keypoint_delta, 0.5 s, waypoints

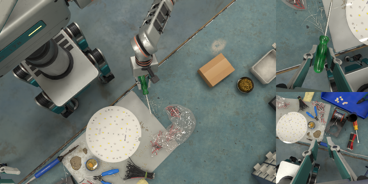R -400 738 -157, 48 85 -22, -42 0 -91, 25. L 24 976 181, 2 94 -34, -97 -6 -24, 26. Camera 1039, 0 99 15, 100 0 0

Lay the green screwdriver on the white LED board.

R500500499500501501500501501 L423485367475500522459499487
